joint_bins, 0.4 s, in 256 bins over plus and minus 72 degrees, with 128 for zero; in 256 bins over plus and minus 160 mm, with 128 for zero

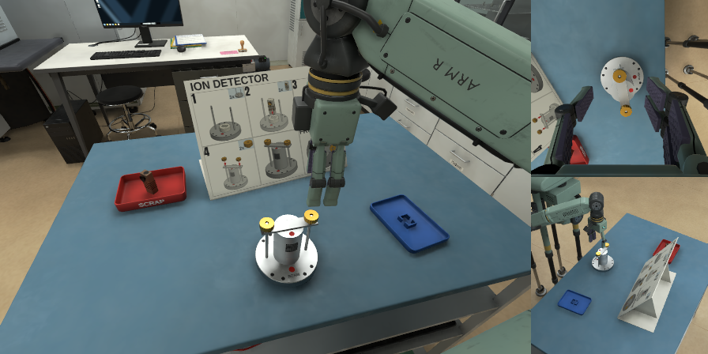R joints 89 112 -56 113 -54 109 134, 545 -144 214, 0 0 -100, -99 11 0, 69. Torso joints 530. Base. Head -9 40. Camera 240 -13 490, 76 -11 -64, -15 -99 0

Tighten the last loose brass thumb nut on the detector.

125 128 132 123 129 134 130 148 128 128 128 128 128 128
